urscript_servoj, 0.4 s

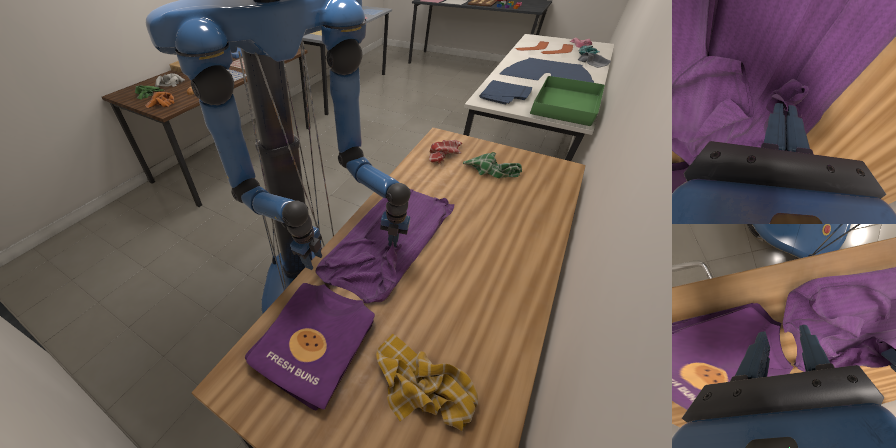R joints -14 -1 113 9 -109 -12, 412 -99 931, 1 16 -99, -48 87 14, 44. L joints -1 0 102 0 -102 -46, 436 211 875, 0 0 -100, 72 69 0, 6. Torso joints 767. Base. Camera 1127 -357 1798, -66 32 -68, 47 88 -4
servoj([-0.2389, -0.0141, 1.9657, 0.1654, -1.9014, -0.2011]) # right
rq_move(137) # right
servoj([-0.0095, -0.0002, 1.7810, 0.0038, -1.7794, -0.7970]) # left
rq_move(239) # left
set_torso([0.767])
set_base([0.000, 0.000, 0.0000])

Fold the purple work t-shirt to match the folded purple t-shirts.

servoj([-0.2389, -0.0146, 1.9666, 0.1654, -1.9015, -0.2011]) # right
servoj([-0.0525, 0.0169, 1.8647, -0.0096, -1.8672, -0.7735]) # left
rq_move(250) # left
